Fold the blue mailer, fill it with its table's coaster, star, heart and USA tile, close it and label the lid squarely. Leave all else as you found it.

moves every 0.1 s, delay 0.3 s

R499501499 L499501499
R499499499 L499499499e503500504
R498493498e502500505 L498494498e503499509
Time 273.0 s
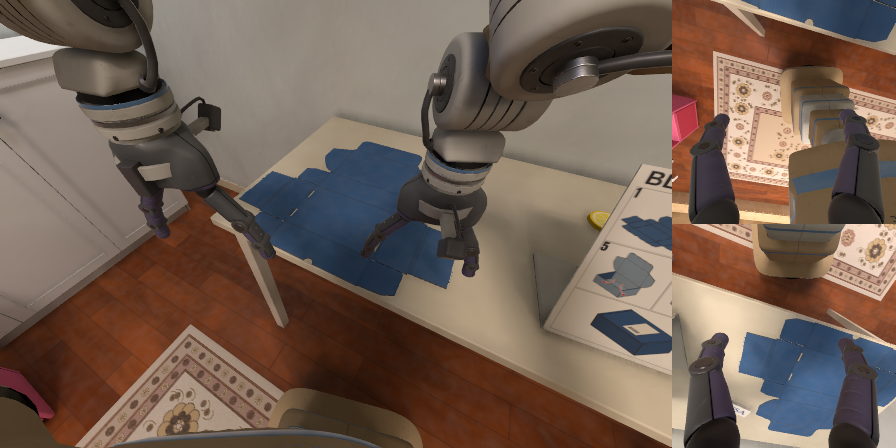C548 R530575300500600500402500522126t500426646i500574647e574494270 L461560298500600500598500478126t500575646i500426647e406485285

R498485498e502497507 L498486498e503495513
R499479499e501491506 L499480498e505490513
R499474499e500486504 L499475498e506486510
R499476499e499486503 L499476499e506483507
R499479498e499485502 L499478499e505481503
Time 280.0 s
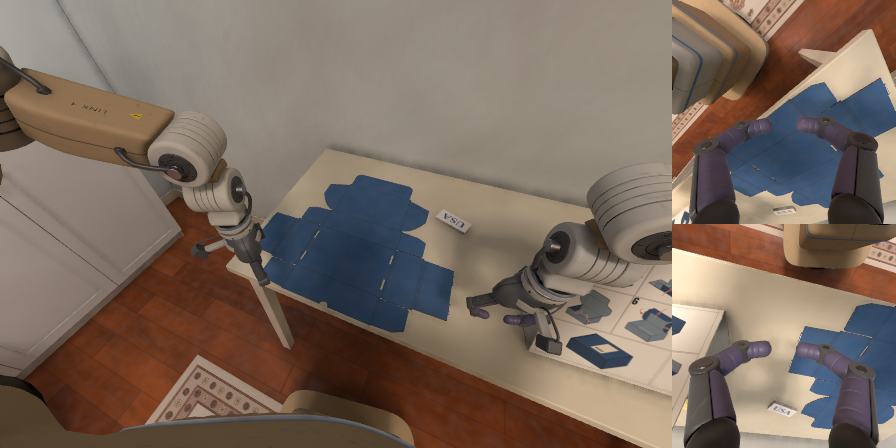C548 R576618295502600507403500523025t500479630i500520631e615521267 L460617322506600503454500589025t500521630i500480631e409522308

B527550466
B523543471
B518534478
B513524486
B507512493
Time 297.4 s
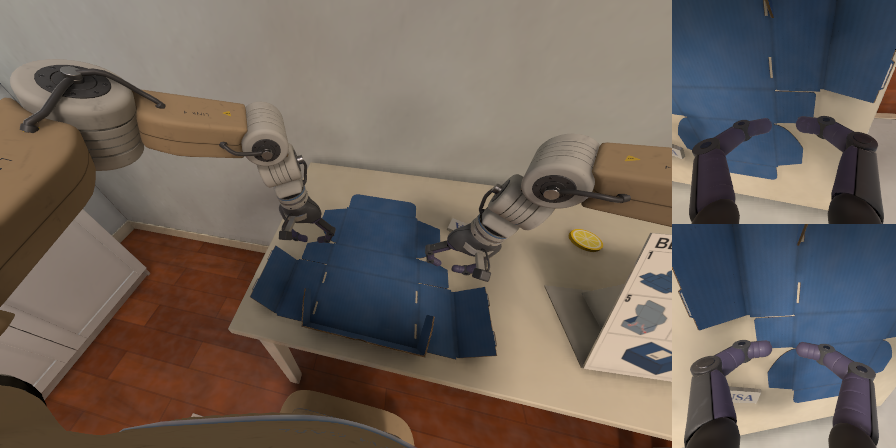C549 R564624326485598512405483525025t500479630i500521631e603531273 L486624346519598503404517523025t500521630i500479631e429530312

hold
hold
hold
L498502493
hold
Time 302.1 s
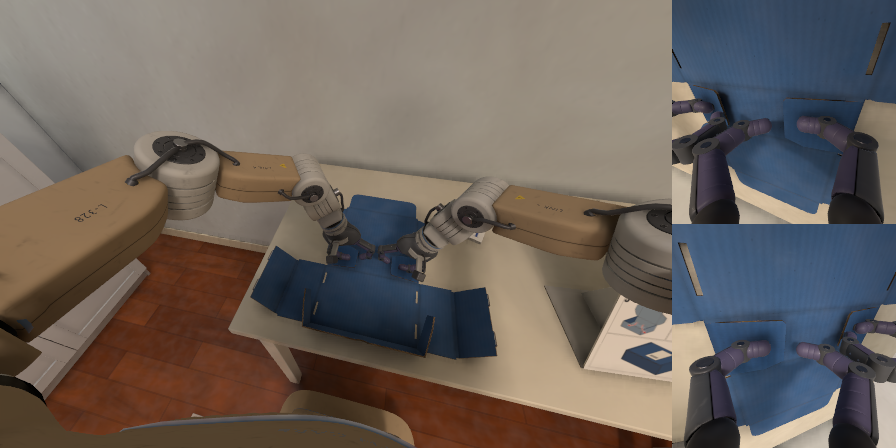C549 R538642338469593518409465521026t500478631i500521631e585550279 L514642344536593501409535522026t500521630i500479631e447549310

hold
Lt500500501
hold
R497501489
R496501488
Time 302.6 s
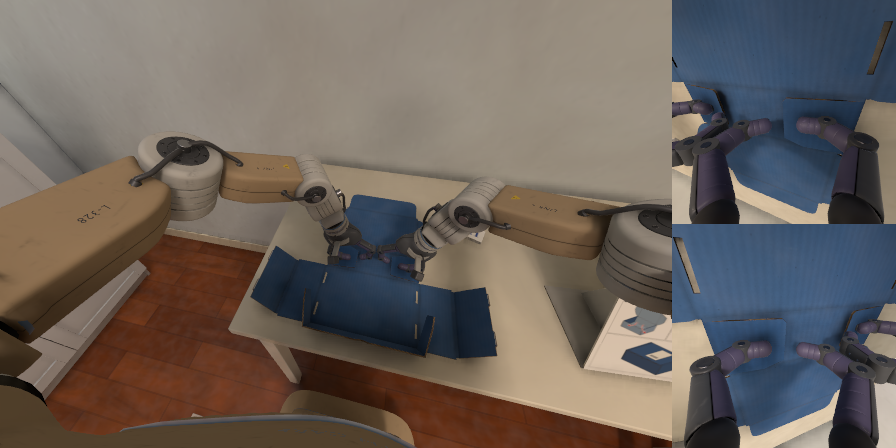C549 R538643339469593518409466521025t500479630i500521631e584550279 L514643344535594502409534522026t500521630i500479631e448549309

hold
hold
hold
R502493491499500498500t500486502i500512501 L494493492500501503500
R506484490498500496500t500478510i500524516 L490485493501501506500
R510479489498499494500t500461513i500532515e487483504 L484483494501501508500
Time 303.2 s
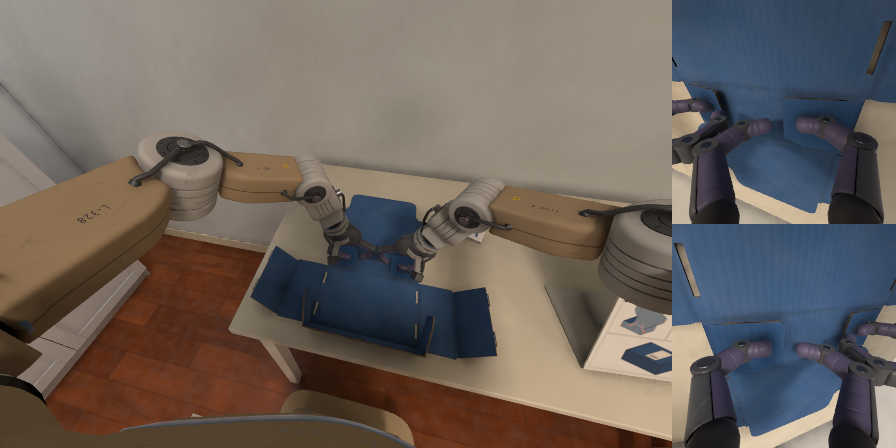C549 R538643338469593518409466521025t500479630i500521631e584550279 L514643344535594502409534522025t500521630i500479631e448549309

R513478487498499493500t500457508i500529510 L480485494501501509500
R515481487497499493500t500471503 L477491494501501511500
R516482486497499493500t500496502 L475497496502501512500
R510475487497499492500t500509502i500503500 L476502505507501511500
R503469490497499492500t500509502 L479504514511500509500
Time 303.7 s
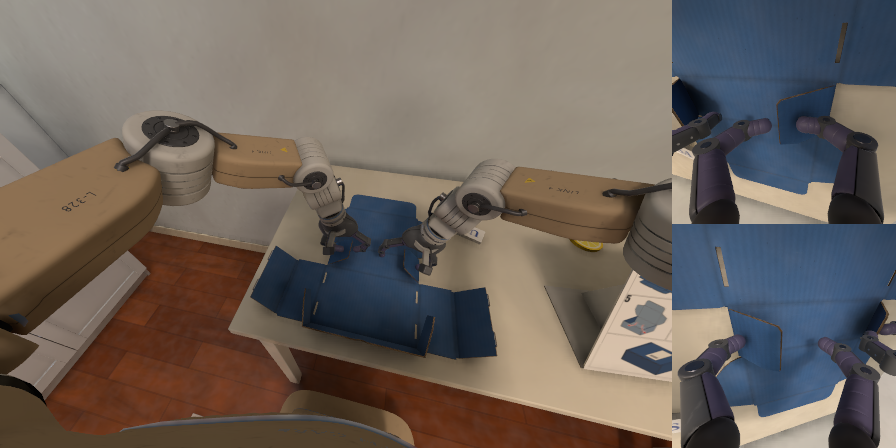C549 R543634338477596518406473522097t500439643i500553646e586541279 L508635346526596505406524522025t500521630i500479631e447542310

R498478491497499495500 L485504509508500506500
hold
Rt500501500
hold
R500502493
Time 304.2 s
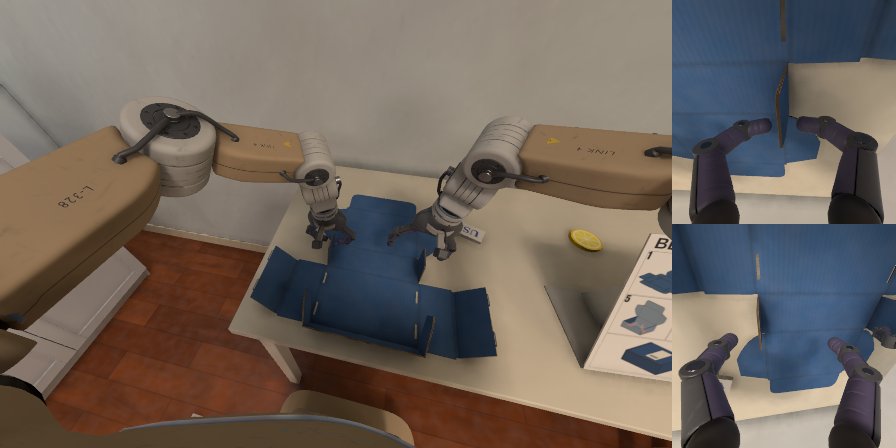C549 R549621336488598515404485523107t500437646i500561647e585531279 L498635354510598518403506523025t500521631i500479631e449539310

hold
hold
R501502494
hold
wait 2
R484499480499500495500 Lt500495500i500505500
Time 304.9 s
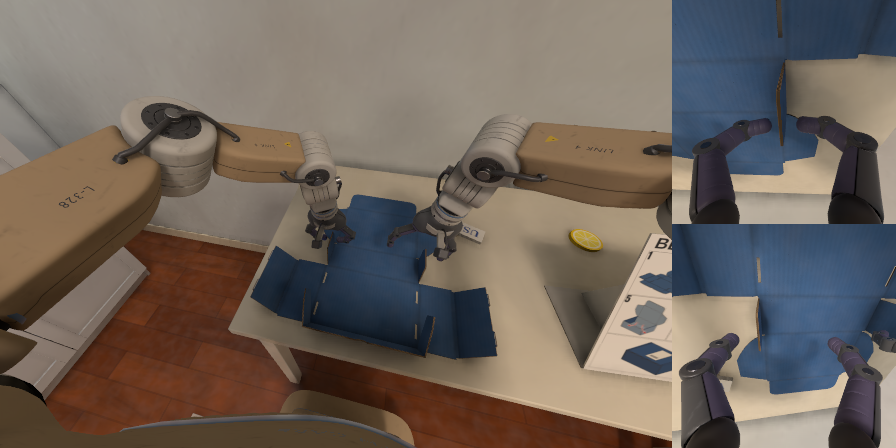C549 R548621336489598514404486522106t500439646i500561647e585531279 L498635354510598518403505523025t500521631i500479631e449539310

R468497466499500492500
R461497459500500490500 Li500505500
R464500459500501491500 Lt500497500i500505500
R467507459500501494500 Li500505500
R472515461 Lt500497500i500505500
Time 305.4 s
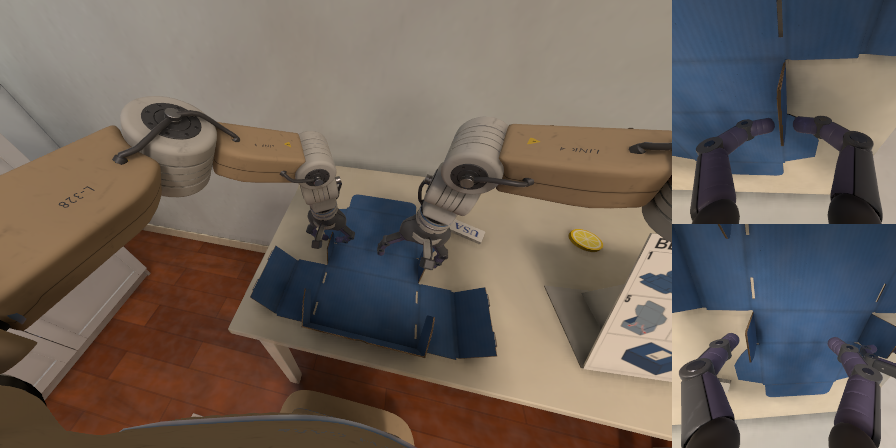C549 R540619328496599514403493522106t500439646i500561647e581529280 L498635354510598518403505523017t500517631i500483631e449539310

R480528469499500499500e480521502 Lt500496500i500505500
R488538479 Lt500496500i500505500
R494542489 Lt500496499i500505500
R499539494 Lt500496499i500505500
R502530496 Lt500496500
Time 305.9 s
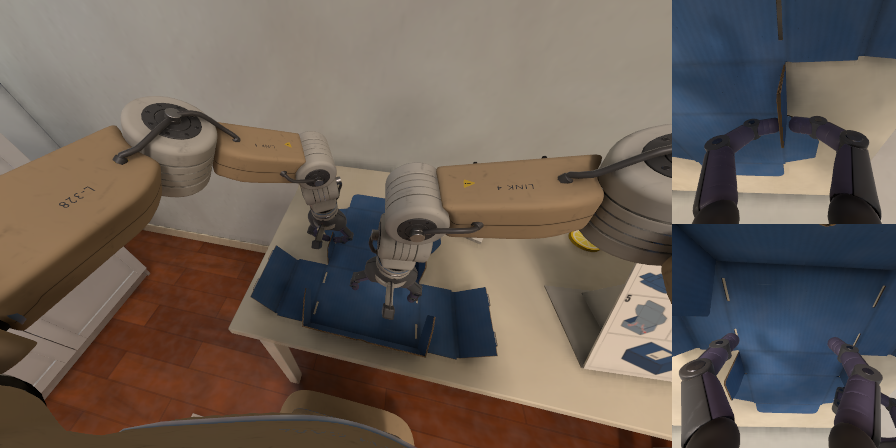C549 R526628310504599514403500523106t500439646i500561647e568533281 L498635354510598518403505523006t500513631i500490631e450539310

R502518497 Lt500499499i500503498
R501508497 L497500491501500500500t500496496i500508494
L497498490502500500500t500493494i500513490
L496495488503499500500i500513491e504500499
L496492483504499499500t500492495i500513492e499496501
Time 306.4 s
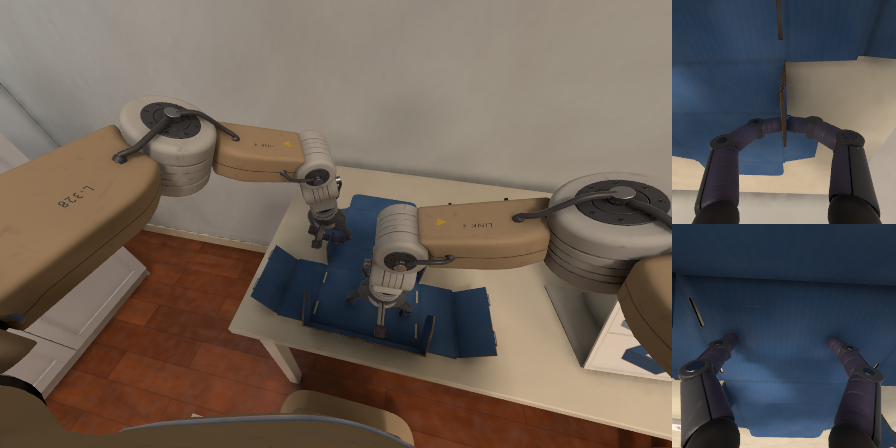C548 R525642309503599514403500523106t500438646i500560646e565545281 L498634354510598519403505523000t500510631i500493631e449539310

Rt500501501i500501501 L495490478506500499500
L493491474507500499500
R502506497 L493494471508499498500
L494497470508499498500
L495501470507500498500
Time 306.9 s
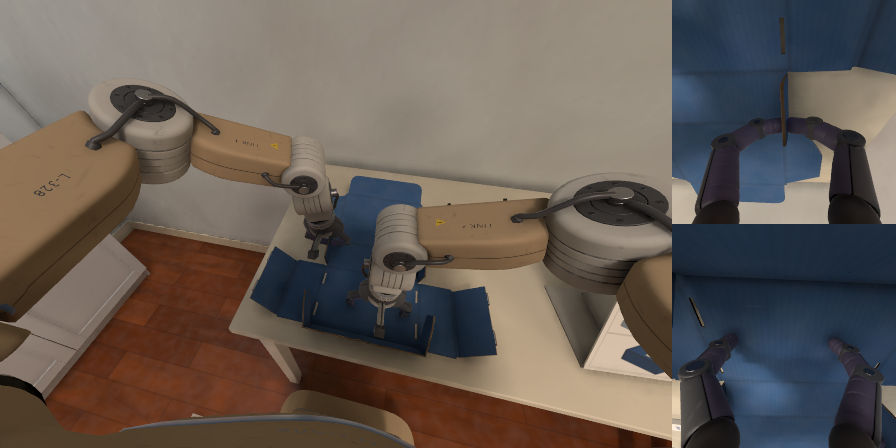C549 R525642309503599514403500522106t500438646i500561646e565545281 L497631347512596527403505524000t500509630i500495631e444535311

L495505471506500499500
Ri500498501 L495510472504500499500
L496513473502500500500
L496515478
R503503497i500497502 L497515483
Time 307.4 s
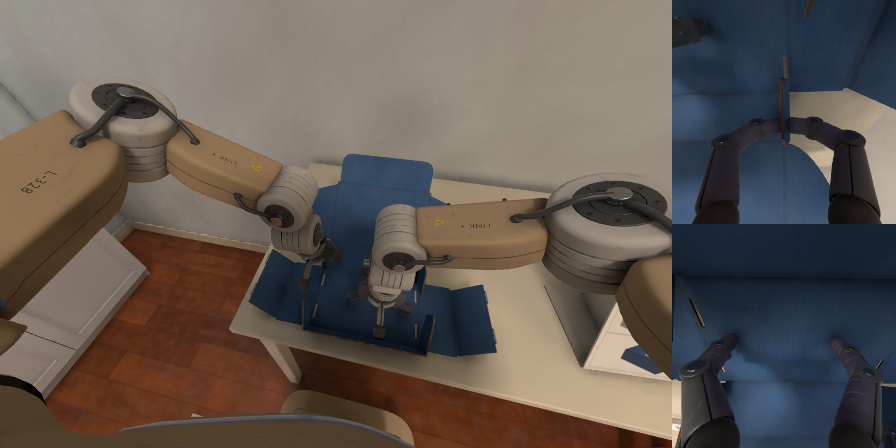C548 R525642309503599514403500522107t500439646i500563646e565545282 L493631335515590540403505524000t500509629i500494631e439535312

R502486497 L499511488
R502465498
R501450497500501501500t500504501i500494501e508469501 L500503496500500500500
R503450495499503503500t500510501i500486501e513468500 Le497506500
R511457491497511511500t500502500i500499500 Le500502500
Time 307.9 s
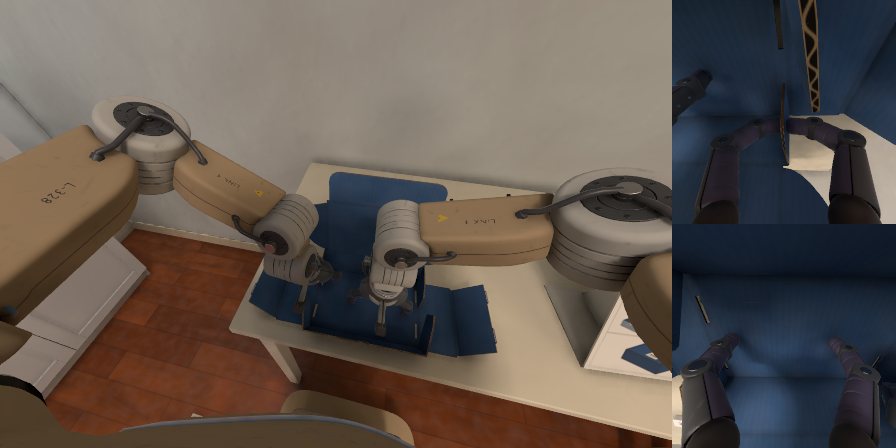C548 R525638309503599514403500523105t500439646i500561648e565543282 L492636328515590541403505524000t500509628i500494630e440540312

R521466488495520520500t500495499i500506498
R528477487494526526500
R530486485494528528500 Lt500493497i500514491
R529491485493529529500
R529494486491529529500
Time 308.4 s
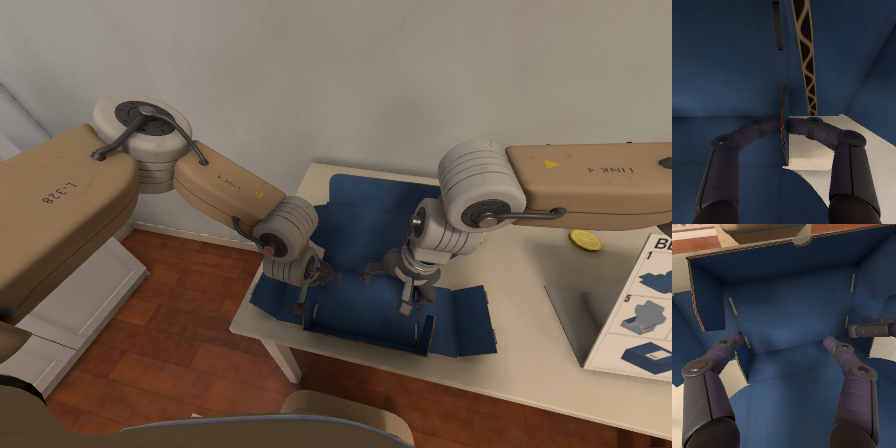C548 R530615307485598512412481543100t500441647i500558648e584530280 L492636328516590542403506524000t500509628i500494630e441539312

R529498488488528529500
R527503491486527528500
R526509494483526528500
R526513496481525527500
R524516497480524527500
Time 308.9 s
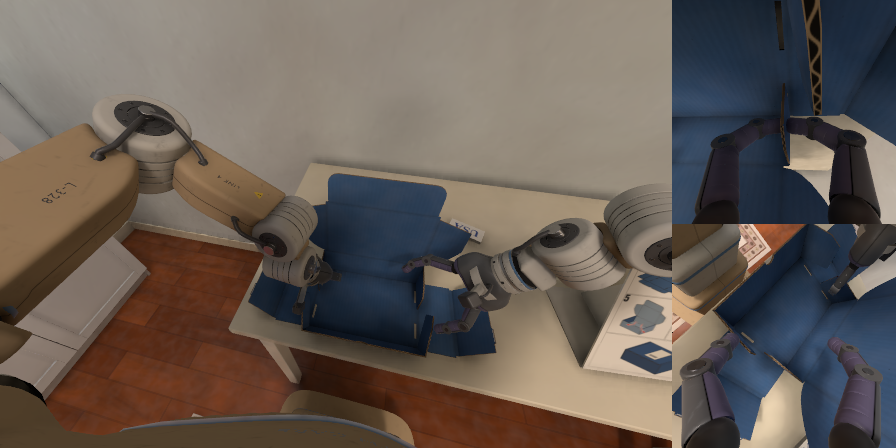C548 R544611301443581516463458583106t500439646i500561647e623544257 L491636328515590542403506524000t500509629i500494630e440539312

R523520497480522526500
R518530497484518521500e496524493
R511537498489513515500
R504527498495507507500
R500510498499503502500
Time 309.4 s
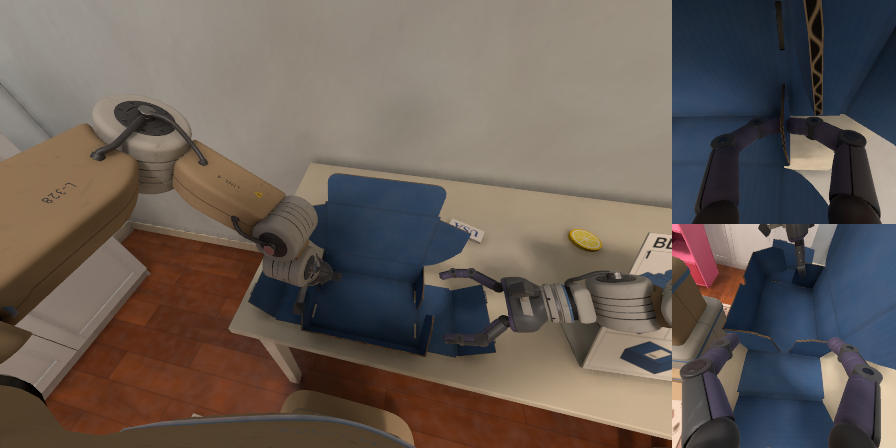C548 R557619300418553523520488597106t500438646i500561646e635557233 L491636328515590542403505524000t500509629i500494630e440539312

R498501498500501500500
hold
hold
hold
Rt500498500i500503500
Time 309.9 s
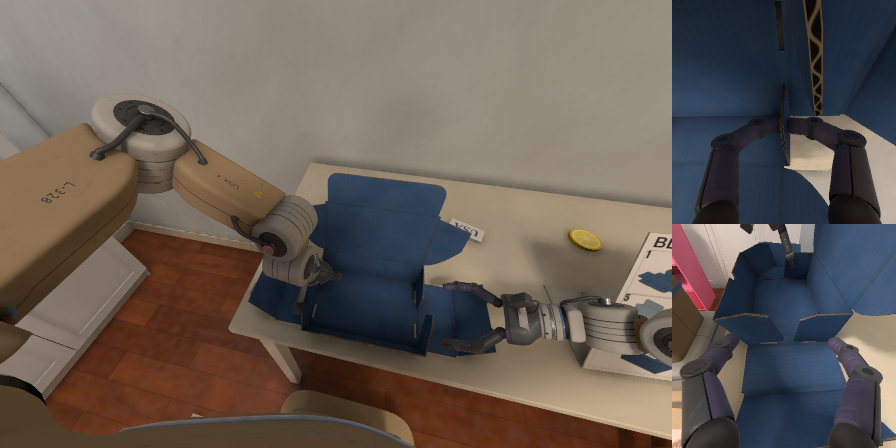C548 R559627300416546527530498596106t500438646i500561646e634563230 L491636328515590542403506524000t500509629i500494630e440539312

Rt500487496i500513497
Rt500473490i500527491
Rt500467484i500531487 Li500514490
Rt500475485i500529485
hold
Rt500495495i500508494
hold
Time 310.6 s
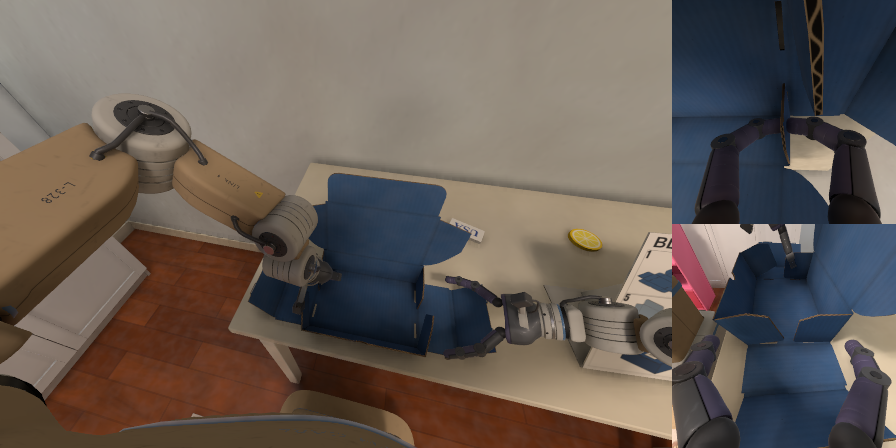C548 R559627300416547527530498596126t500412637i500585639e634562230 L491636328515590542403506524000t500509629i500494630e440539312

hold
R484508503
R470516506
R468517506500501499500
R474514504500503499500
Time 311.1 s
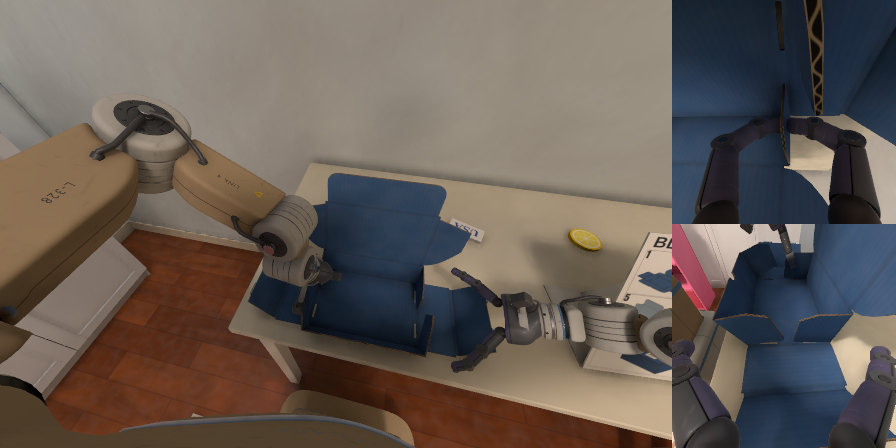C548 R559628300416547527530498595126t500399627i500602629e634562230 L491636328515590542403505524000t500509629i500494630e440539312

R485508506500501499500
R493502509500497500500
R493499508499492500500
R491498504498490500500
R493497501498493500500
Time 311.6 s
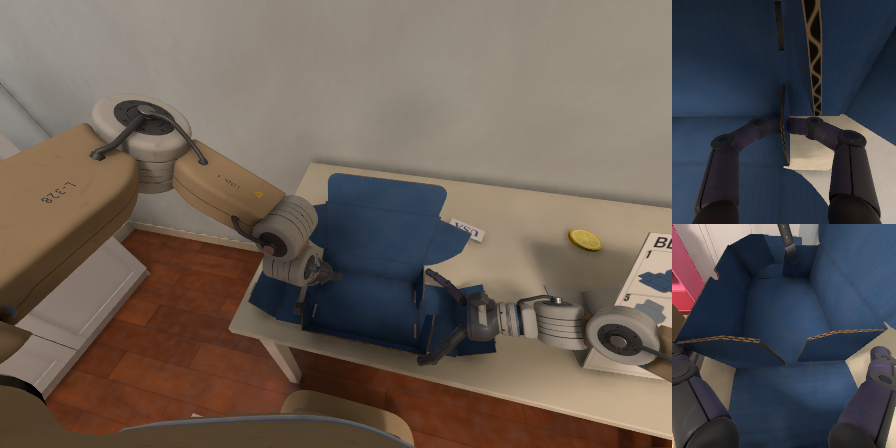C548 R547634305416547528530498595126t500398626i500602629e628570237 L491636328515590542403505524000t500509629i500494630e440539312

hold
R497500497
hold
Rt500501501i500496503
R498500498t500505503i500492506 Lt500493498i500515489
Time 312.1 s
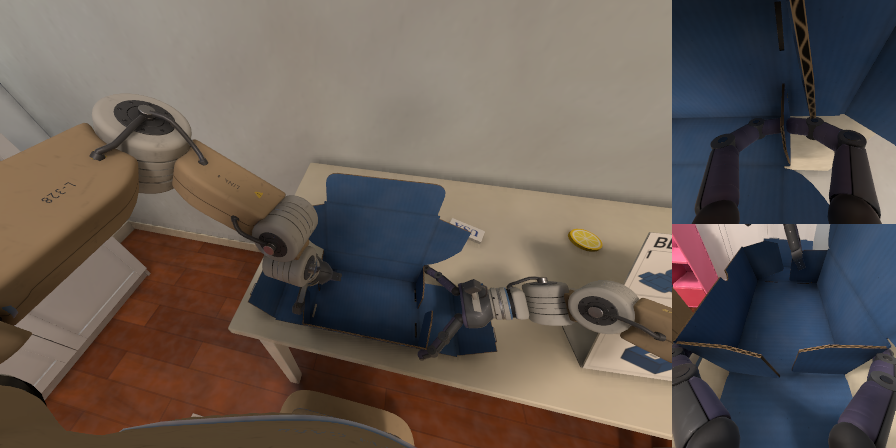C548 R544633307414547518520500598126t500398626i500604627e624569245 L491636328515590542403506524000t500509629i500494630e440539312

R498500499
R498500500t500504503
R499500500t500504503i500493505
hold
R499501499t500504503
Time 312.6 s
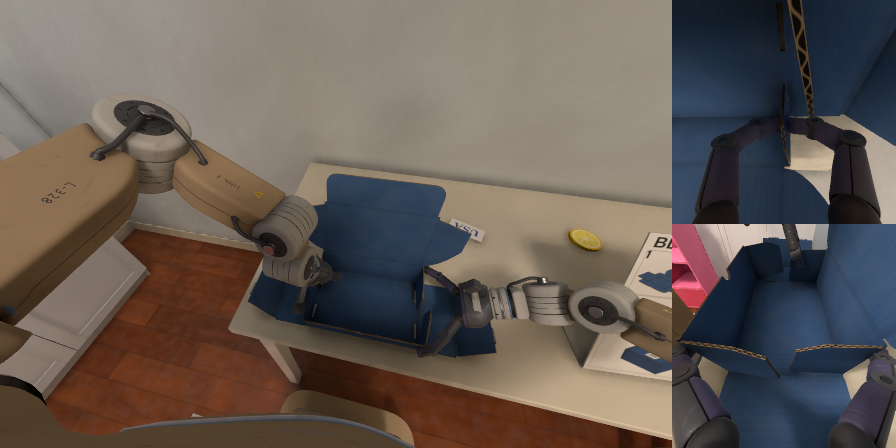C548 R544633307414547518520500598126t500402628i500600630e624569245 L491636328515590542403505524000t500510629i500495630e440539312

R499501500t500504503i500494504
Rt500505504i500493505
Rt500505504i500493505
R498500498t500506504i500492505
Rt500506504i500491505
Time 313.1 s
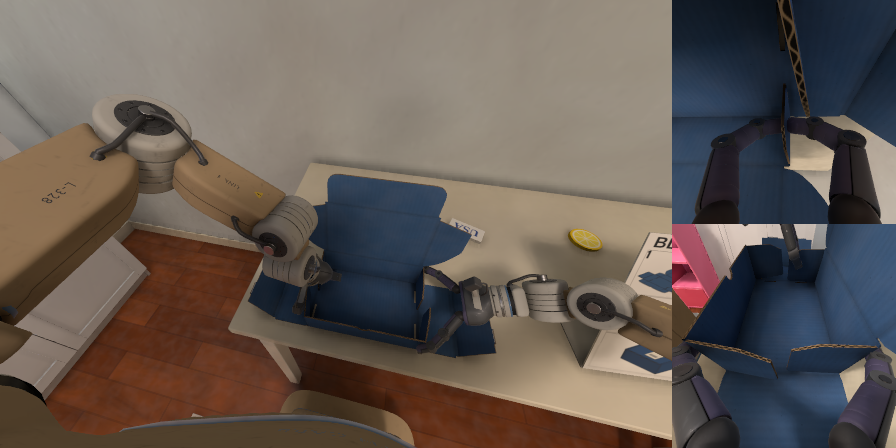C548 R545633308413547517520500598126t500404630i500596633e623569246 L491636328515590542403505524000t500510629i500495630e440539312

Rt500506504i500490506
Rt500506504i500490505
Rt500508506i500488506
Rt500508505i500488505
Rt500508505i500489505
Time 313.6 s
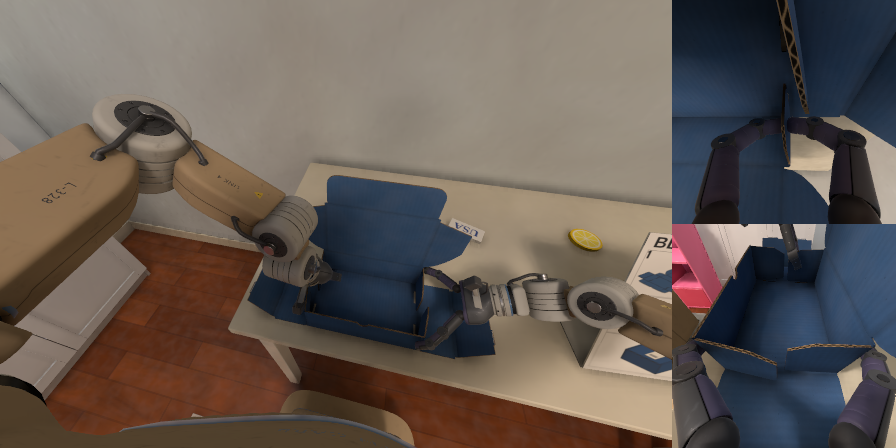C548 R545633308414547517520500598126t500409634i500591636e623569246 L491636328515590542403505524000t500510630i500495630e440539312

Ri500489505
Rt500508504
hold
Li500513491
Lt500501505i500504501
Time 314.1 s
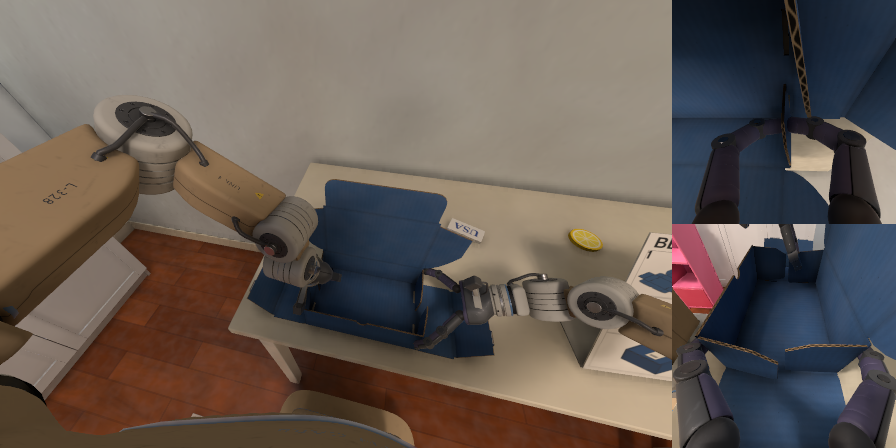C548 R545633308413547517520501598126t500411636i500587637e623569245 L491636328515590542403505524000t500510630i500495630e440539312

Lt500521516i500479517
Lt500546518i500454519
Lt500556509i500439513
Li500451501
hold
L499500497t500508498i500488496
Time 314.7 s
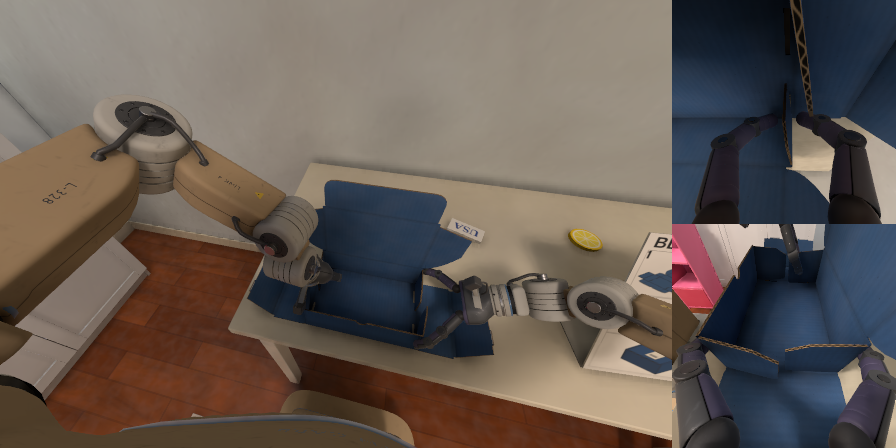C548 R545633308413547517520501598126t500412636i500587637e623569246 L491636328515590542403506524039t500532647i500476646e440539312

hold
Lt500502500
Lt500499500i500502500
L494486494492500498500t500487500i500512500
L489467489481501496500t500488500i500512500
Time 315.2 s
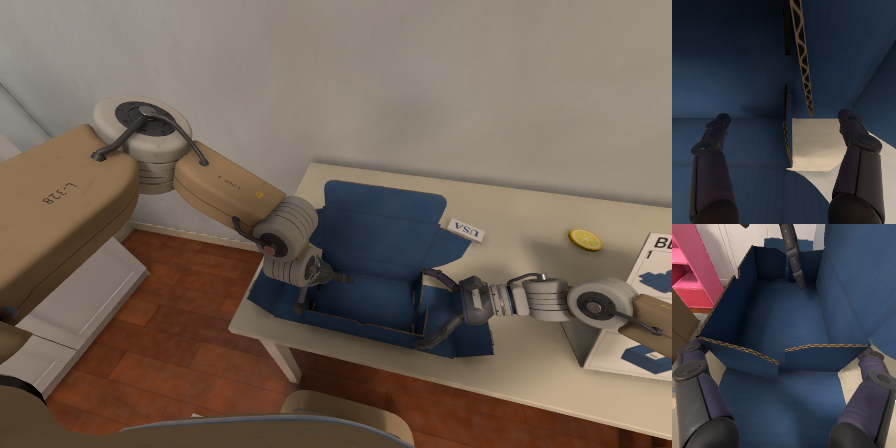C548 R545633308413547517520501598126t500412636i500587637e623569246 L491636328515590541403506524126t500573646i500427647e440539312

L483456486475502492500t500490499i500511499
L479455487474502489500t500494499i500504499
L468466494480502486500t500495500i500505500
L455480502487502482500t500504501i500504501e426505476
L447489508492501480500t500506500i500502500e427513468
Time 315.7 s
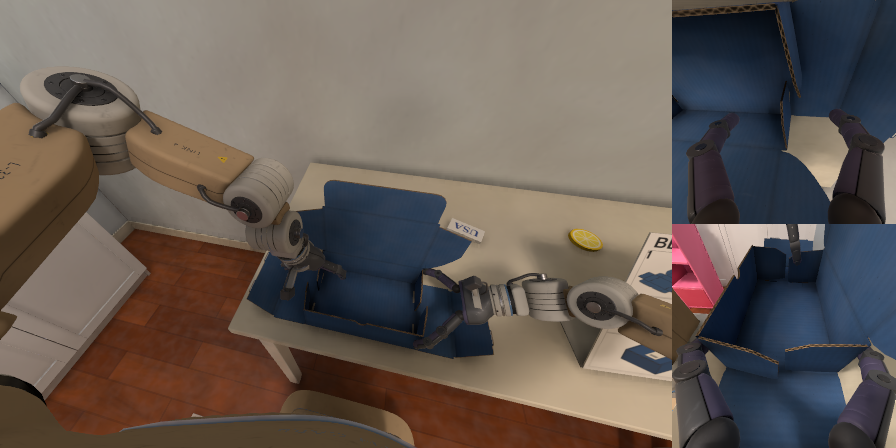C548 R545633308413547517520501598126t500412636i500587637e623569245 L488625324521595521404516523105t500561646i500439647e425531312

L446493509494501479500t500498500i500502500
L454507507495500482500t500494499
L466524506496500486500t500495500i500505500
L484537502498500491500t500491501i500515501
L501541498500500495500t500501500i500501500
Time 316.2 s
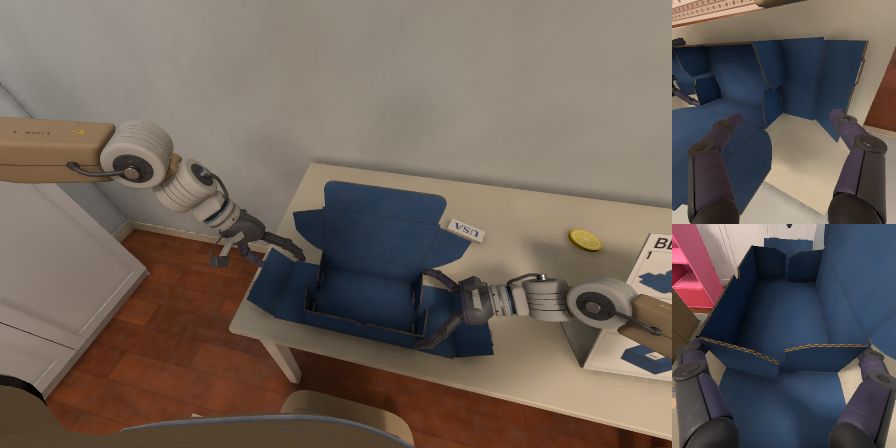C548 R545633308413547517520501598126t500412636i500587637e624569246 L467614325551586498416551518100t500561647i500444647e385533295

L517534494500500498500t500501500i500495500
L529522491t500503499
L532513490
L526506492500499499500e525507519
Rt500507504i500489506 L518493494500500496500e516503512
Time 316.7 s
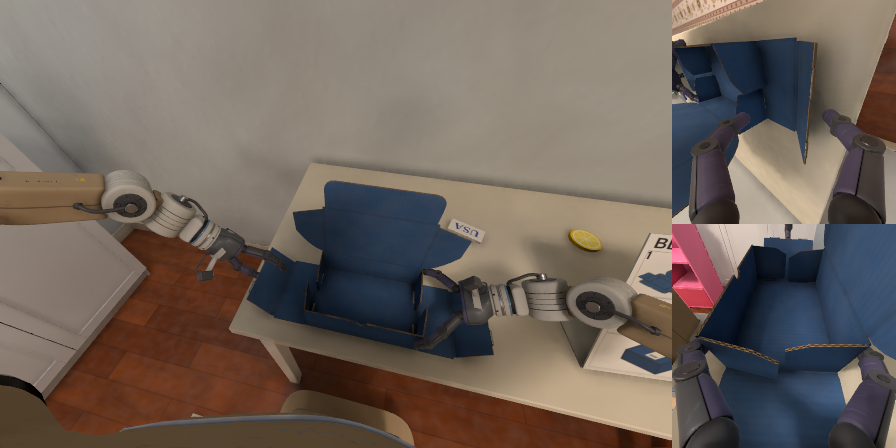C548 R545633308414547517520501598126t500412636i500587637e624569246 L461630326565576494425565516089t500555647i500449647e382544292

L511478495499500493500e506499505
L511468495498500491500
L515466495498500490500t500496501
L508483496t500494501
L494507499500500499500t500492501
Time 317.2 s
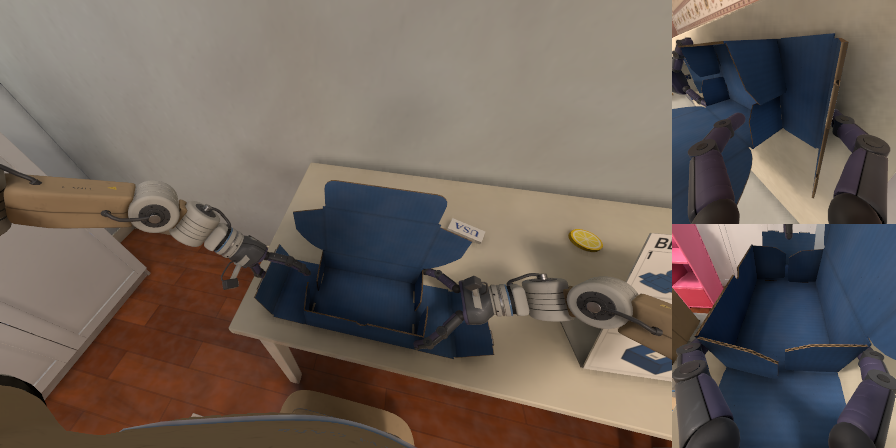C548 R545633308414547517520501598126t500411636i500587637e624569245 L473629324568573494429568515097t500559645i500445647e386546295

L487526501500500503500t500491501
L488535501501500504500t500492501
L497527499t500494501
L508513496500500500500
L514497494499500497500
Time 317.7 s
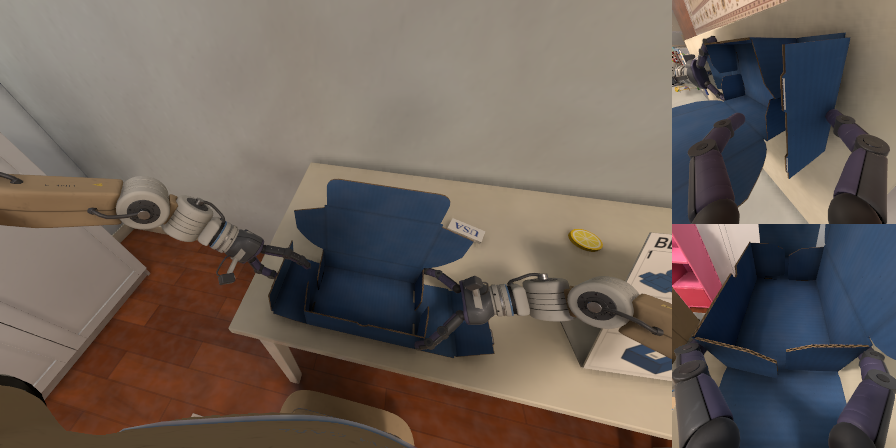C548 R545633308414547517520500598126t500410636i500588637e624569246 L474626324572569493433573514095t500557646i500445647e384546294

L514485494499501494500
L515477494498501491500
L516473494498500490500t500491501e508500506
L520474493498500489500t500486502e510501508
L525476492498501488500t500482502
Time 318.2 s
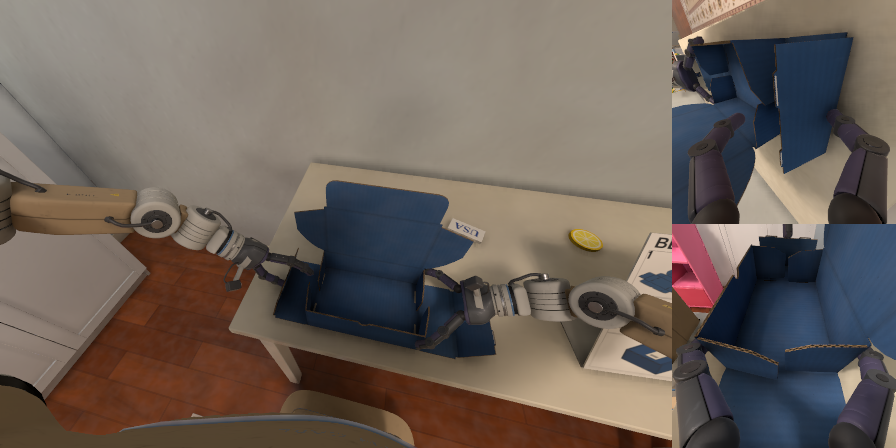C548 R546633308414547517520501598126t500411636i500587637e624569245 L476630323573568493433573514098t500560646i500445647e386549295

L528484491497501486500t500479503
L525493492497500486500t500489501
L516497494498500490500t500497500
L506499497t500507499
Lt500510499
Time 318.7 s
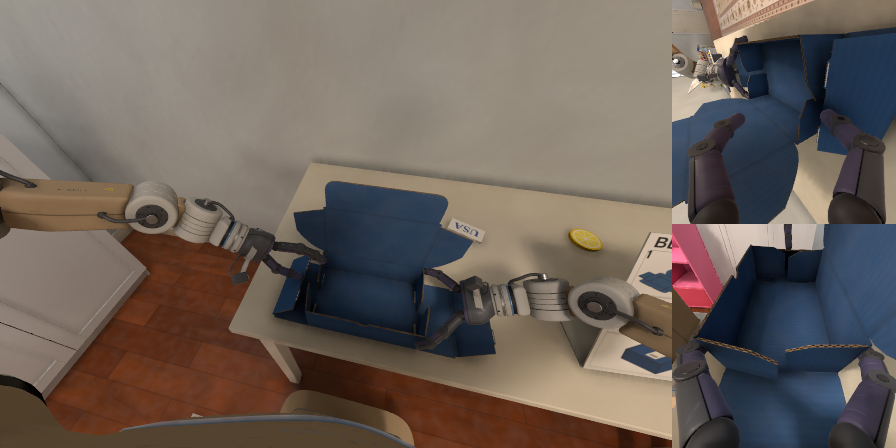C548 R545633308413547517520500598126t500411636i500588637e624569246 L486617321583555491446583512087t500549647i500445647e385549295

hold
hold
hold
hold
L499500499
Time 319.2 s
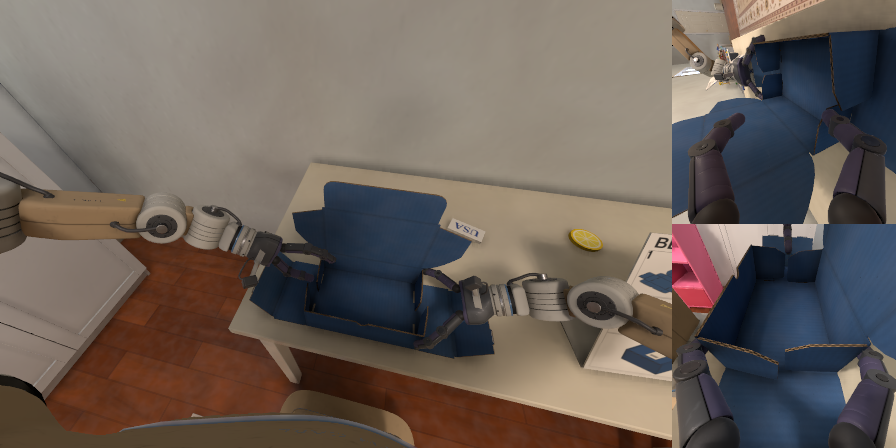C548 R545633308414547517520500598126t500411636i500587638e624569246 L490616320588547490454588511093t500555646i500445647e387552295

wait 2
L497502499499500496500t500496500i500501500
L494505500498500493500t500485500i500511500
L494510499498500494500t500486500
L497515498t500492500i500511500
L499518498501500501500i500511500
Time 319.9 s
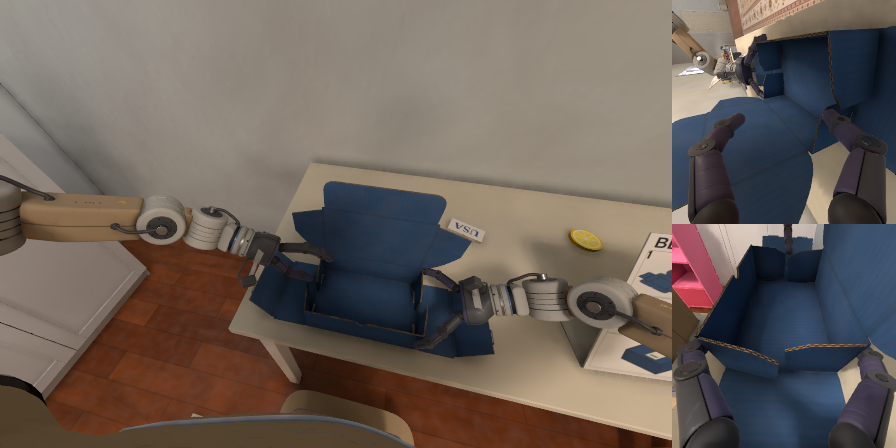C548 R545633308414547517520500598126t500411636i500587638e623569246 L489617321589544489457590509090t500552646i500446647e386553295

L501520498502500506500t500499500i500512500
L505519497503500514500t500497500i500512500
L508515496505499521500t500489500i500512500
L508511496506499524500t500488500i500513500e530482524
L506509496505500525500t500488500i500513500
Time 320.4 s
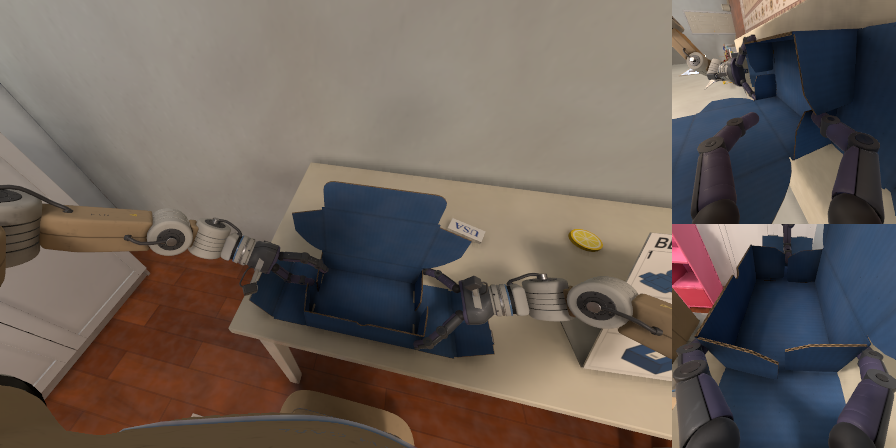C548 R545633308414547517520500598126t500411636i500587638e624569246 L489625321588546489455589510060t500541646i500464647e388557295

L506509496504501526500t500498499i500504498
L505509497504502526500t500498499i500505498
L503507498502502520500t500493498i500509497
L500505498500501513500t500492499i500509498
L498504498499501508500i500507498
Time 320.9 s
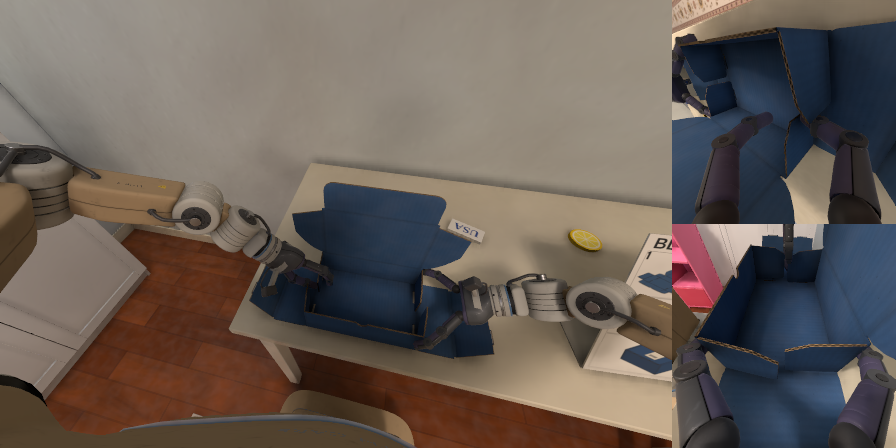C548 R545634308414547517519500598126t500411636i500587638e623569246 L492632320560580495422560517032t500528646i500479646e400549304

L498503498498502507500i500503500
L499503498498502508500t500497500i500502500
L499504498498502508500t500497500i500503500
L498504499498502508500t500495499i500505499
L498503499498501507500t500495499i500506499
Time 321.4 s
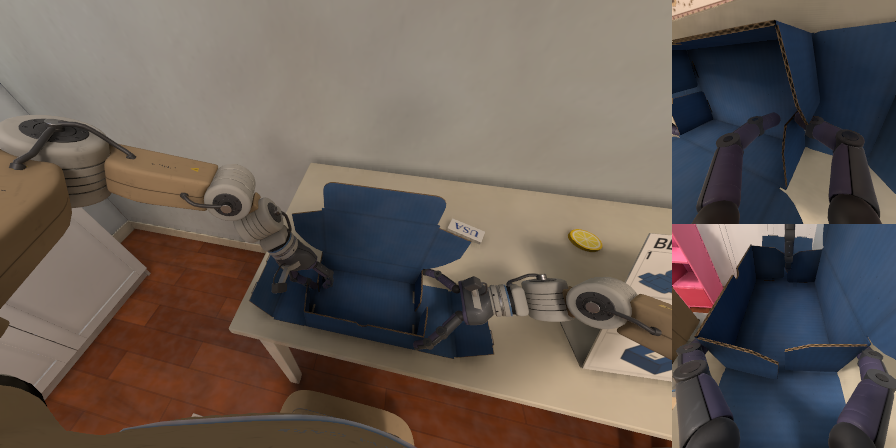C548 R545634308414547517519500598126t500411636i500587638e623569246 L491635320542590492412543519015t500521645i500488644e413543310

L498503499498501507500t500495499i500505499
L497503498497501508500t500501502i500490503
L497505498496502512500t500503503
L496506498496502515500t500503502
L497503498498501511500
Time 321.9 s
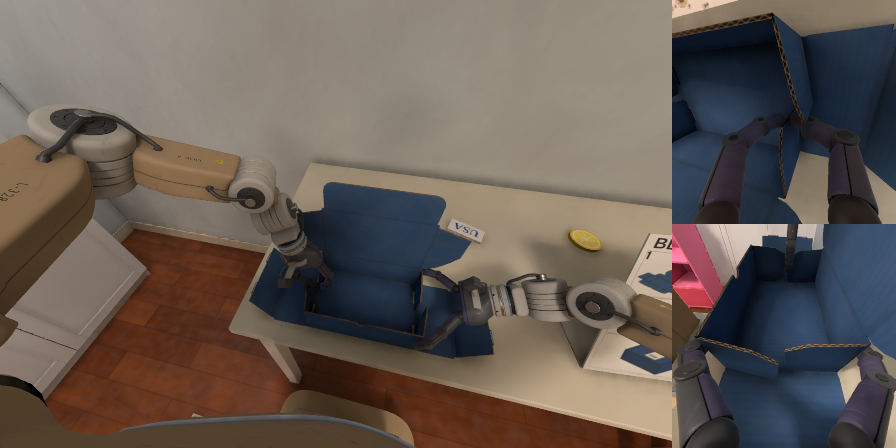C548 R545634308414547517519500598126t500411636i500587638e623569246 L490637321529595488407531520003t500514644i500494643e422541312

hold
L498501497500500501500
hold
hold
hold
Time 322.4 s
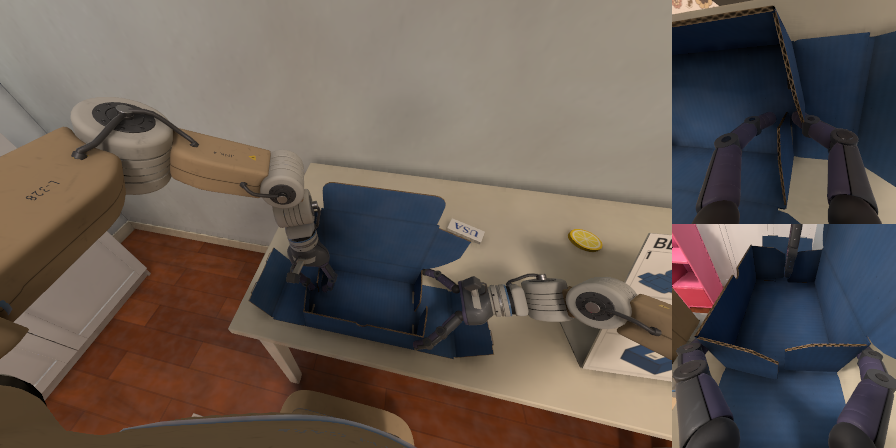C548 R545634308413547517519500598126t500411636i500587638e623569246 L489638321514598483404517521018t500518646i500483646e434540312

hold
L498490496505499498500t500512500i500488501
L498480495510498496500t500524500i500476501e489488500
L496476494512497495500t500533500i500466500e486484501
L494476495511497495500t500526499i500472499e484488498
L490475497508498494500t500515499i500483499e480490497
L485475499504498493500
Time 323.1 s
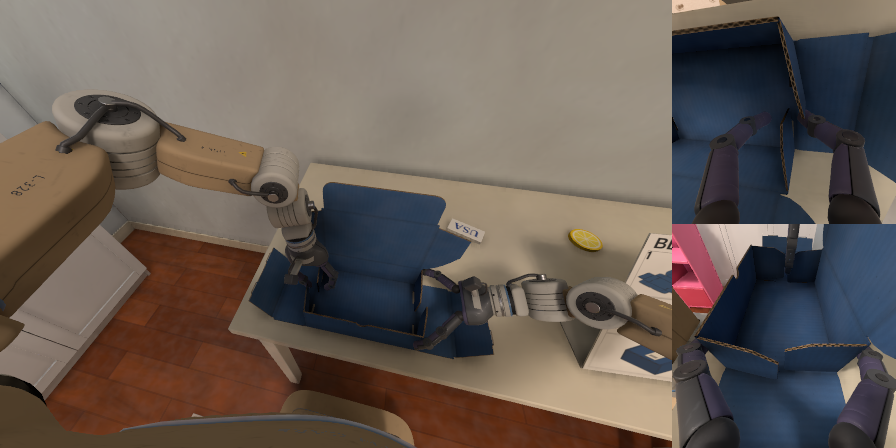C549 R545633308413547517519500598126t500411636i500587638e623569245 L489634320517598490404519521040t500529647i500473647e430536312

L481476501501499492500
L477480502498500491500
L472486503497500490500
L470492504497500489500
L468496505497500488500
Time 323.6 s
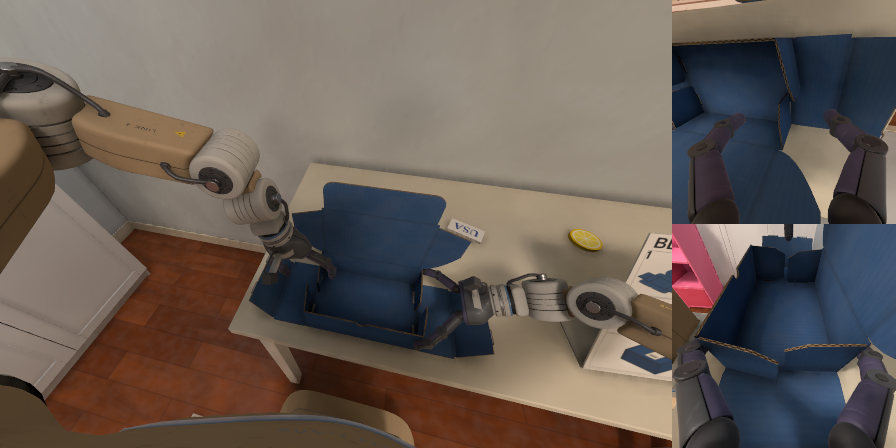C548 R545633308413547517520500598126t500411636i500587638e623569246 L484620321529596504406528520093t500555646i500446647e414529310

L467498505498500488500
L468499505498500489500
L469500505497500489500
L472507504497500489500
L477516502498500491500
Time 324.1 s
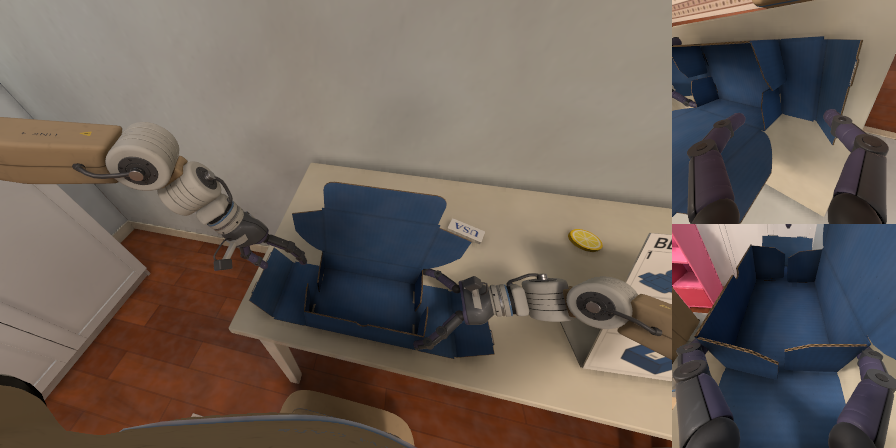C548 R545633308414547517520500598126t500411636i500587638e624569246 L469615324548588499414547518093t500555646i500445647e388533297

L487525501499500494500
L497530499499500496500e516515517
L508529496499500496500e520515519
L515524494500500496500
L520518493499500495500
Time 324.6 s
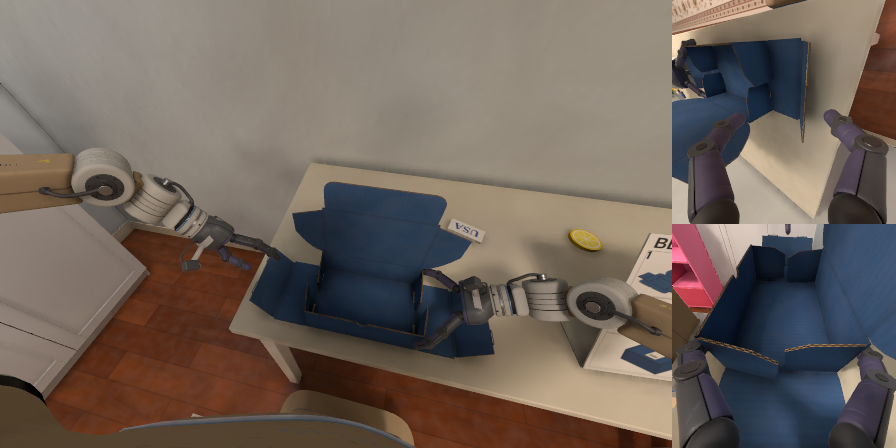C548 R545633308414547517520500598126t500411636i500587638e624569246 L456621327563578496424563516093t500555646i500445647e377539288

L524512493499499493500
L524506493499499493500
L521501493499500494500
L514489494499500495500
L510476496499500496500
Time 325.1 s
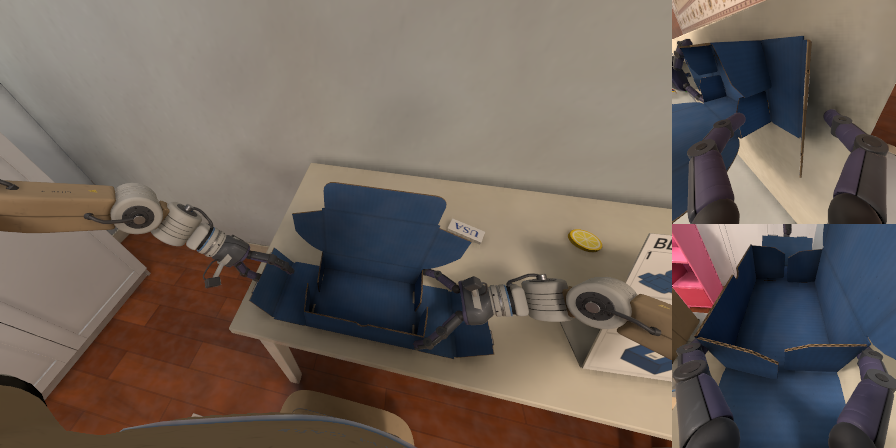C548 R545634308414547517520500598126t500411636i500587638e623569246 L465632325570571494430570515093t500555646i500445647e382547292

L512466495499500496500
L518463494499500494500
R499501498 L526465493499500492500t500496501
L533470491498500490500t500494501e516500514
L537479490498500490500t500493501
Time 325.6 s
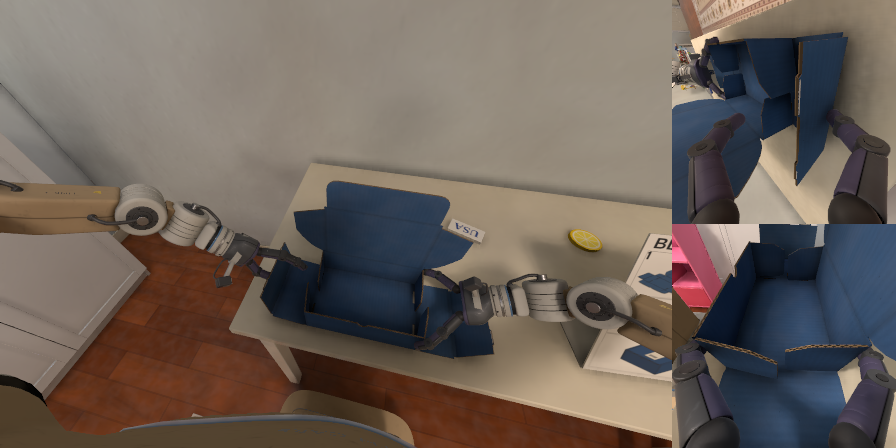C548 R545634308414547517520500598126t500410635i500588637e624569246 L473624323576565493437576513096t500559645i500445647e382547292

L534487491498500491500
L520494493498500494500t500499500
L503498497500500498500t500502500
L481504502501500504500
L465511506502500509500
